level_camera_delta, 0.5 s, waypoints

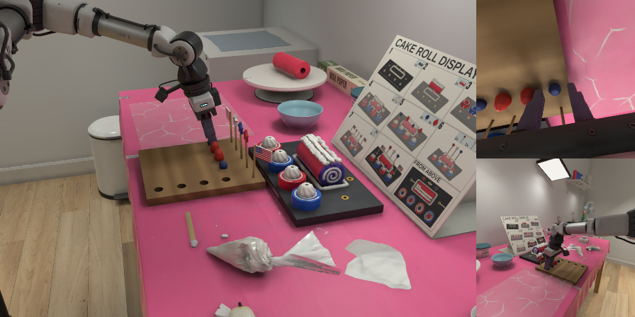R -74 477 1044, 21 98 5, -26 0 97, 36. Base. Camera 1280, -1 46 89, 100 1 0

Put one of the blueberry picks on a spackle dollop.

R500508500501500500479 B500500499
